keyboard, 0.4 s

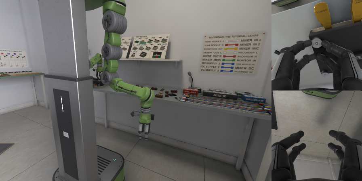R 64 447 685, 0 100 0, 23 0 97, 60, tips 18 -38 147, 18 38 147, -18 38 147, -18 -38 147. L -400 242 1452, 4 100 6, -75 -1 66, 20, tips 18 17 146, 18 -19 146, -18 -6 142, -18 6 142. Base. Camera 1107, 1 24 97, 100 -2 0

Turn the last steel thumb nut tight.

L> d6 r1 s10 e38 x16 thumb 1 -12 -6 index 0 16 -11 middle 0 14 -10 ring 0 -13 -8
